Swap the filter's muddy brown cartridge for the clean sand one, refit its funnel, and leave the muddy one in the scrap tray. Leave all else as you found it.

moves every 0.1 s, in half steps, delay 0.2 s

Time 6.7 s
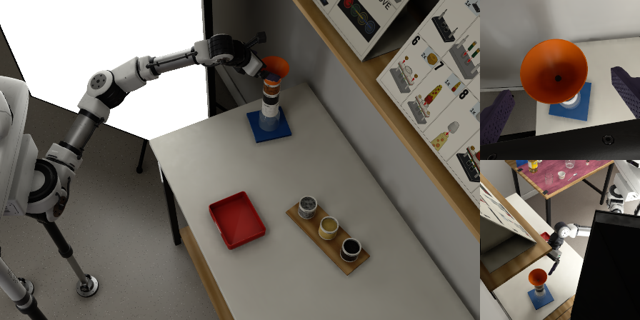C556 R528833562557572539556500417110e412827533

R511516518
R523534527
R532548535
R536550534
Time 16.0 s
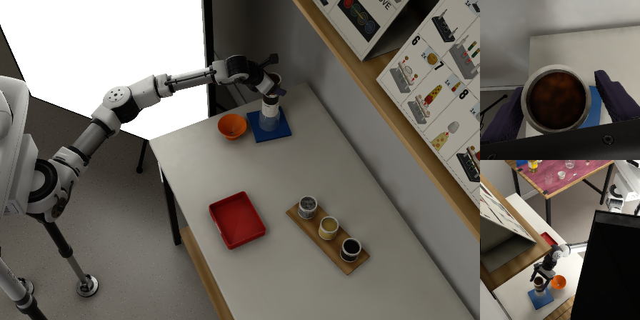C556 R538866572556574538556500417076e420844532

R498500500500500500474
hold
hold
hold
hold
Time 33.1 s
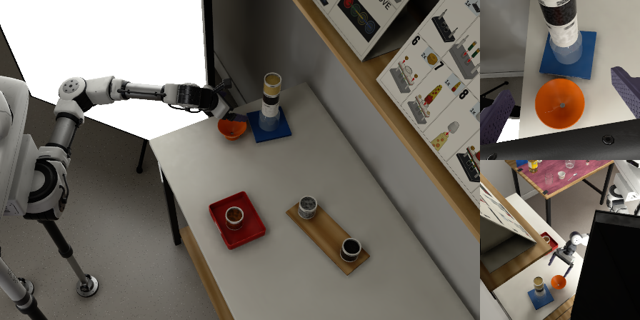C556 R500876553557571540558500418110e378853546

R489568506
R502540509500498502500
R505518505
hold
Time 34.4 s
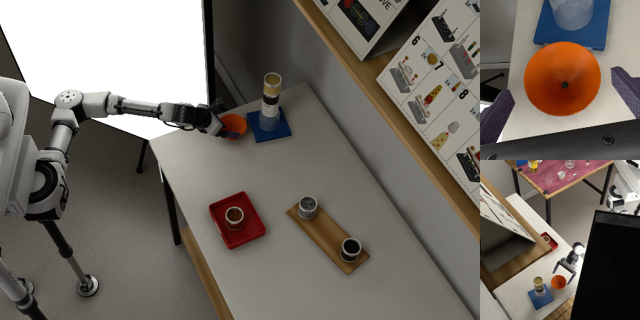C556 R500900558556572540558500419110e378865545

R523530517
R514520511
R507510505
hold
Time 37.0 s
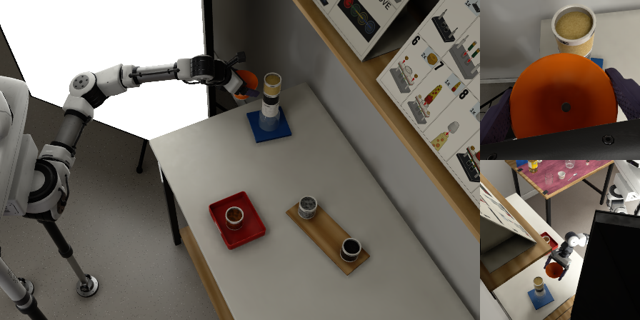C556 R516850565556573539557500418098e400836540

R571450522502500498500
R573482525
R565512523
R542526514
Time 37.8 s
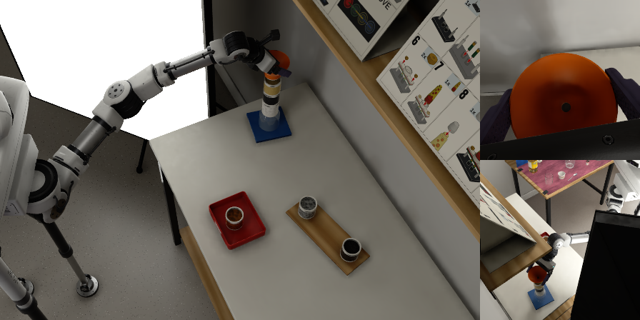C556 R538842572557572539556500417098e424832527

hold
R500506500
R500514498
R500522498e493506507
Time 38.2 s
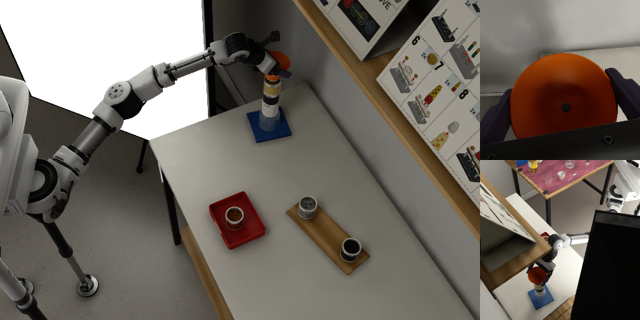C556 R539842572557572539556500417098e424832527

R500526500e490506508
R498520502
R500514500
hold
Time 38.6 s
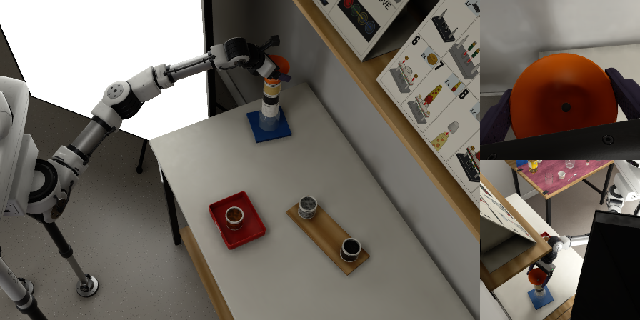C556 R538847572557572539556500417098e422834529

hold
hold
R500502500500500500512
hold
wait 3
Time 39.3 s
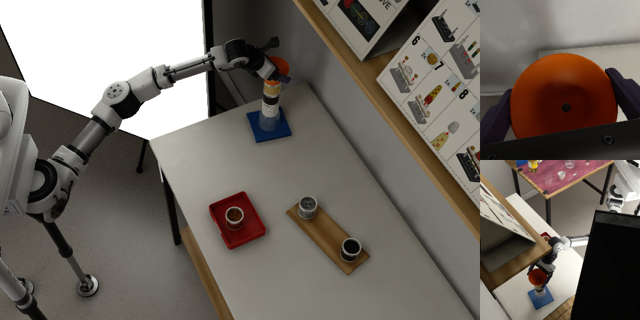C556 R538848572557572539557500417099e422834529

hold
R496494497
R491488494
R478474485
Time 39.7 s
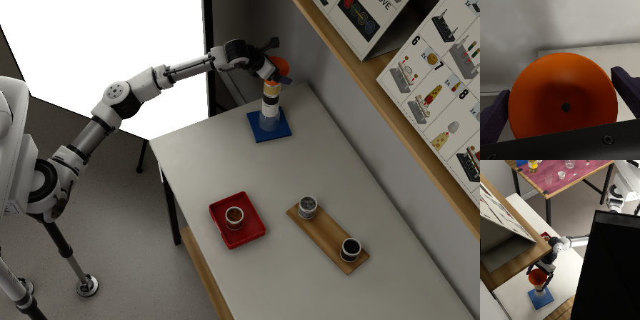C556 R538848572557572539556500417110e422834529

R465456479
R457438471
R453428468
R459424471
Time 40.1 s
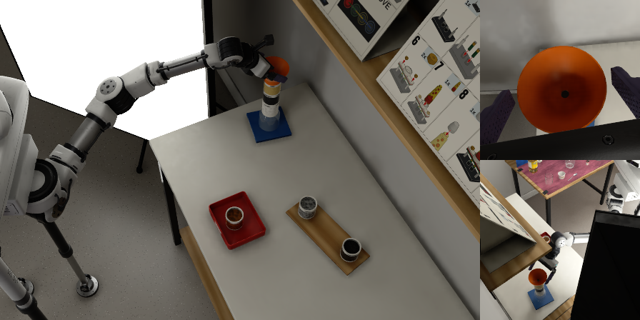C556 R532839568557572539557500418110e415831532

R466426477e483454495
R475440483
R484458489
R493478496
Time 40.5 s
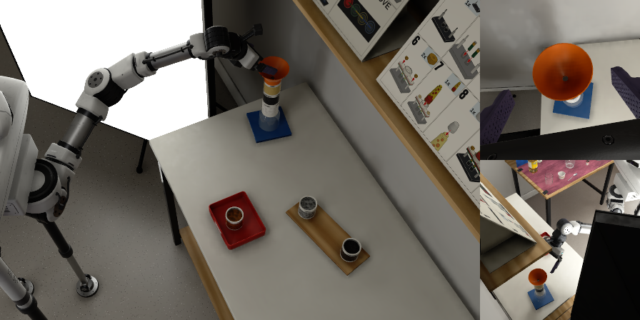C556 R524824562557572539556500417110e410822532

R498492500
hold
hold
hold
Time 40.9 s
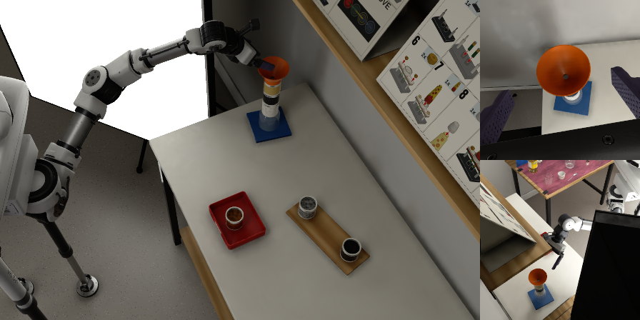C556 R523821562557572539556500417110e410821531

hold
hold
hold
hold
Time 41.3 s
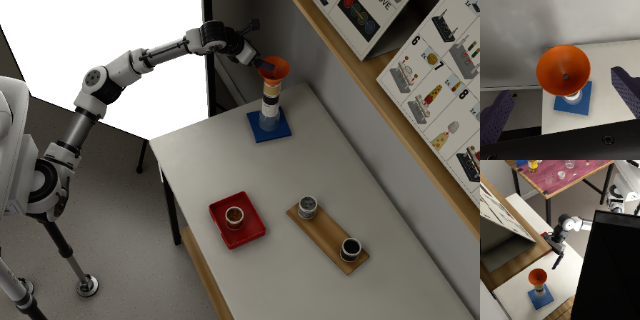C556 R523821562557572539556500417110e410821531

hold
hold
hold
hold
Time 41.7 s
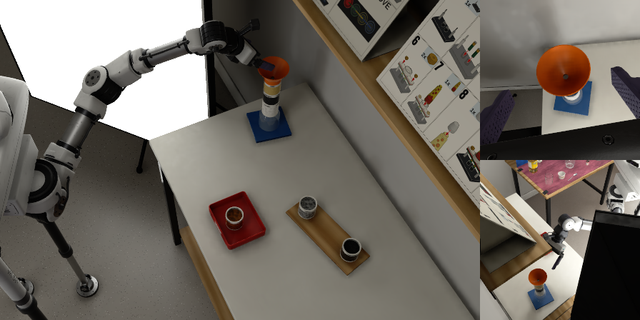C556 R523821562557572539556500417110e410821531

done
